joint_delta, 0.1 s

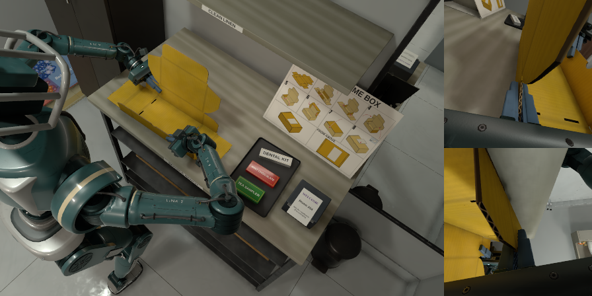R joints 91 56 -116 110 -45 33 100, 411 -101 58, 1 77 -64, -99 -9 -12, 3. L joints 73 39 -99 65 -13 54 -100, 553 99 51, 4 -94 -34, -99 -8 9, 3. Torso joints 394. Base. Camera -31 -596 1095, 45 27 -85, 64 -76 9

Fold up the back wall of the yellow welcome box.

R485465510443559554535497 L484486514471496522456497
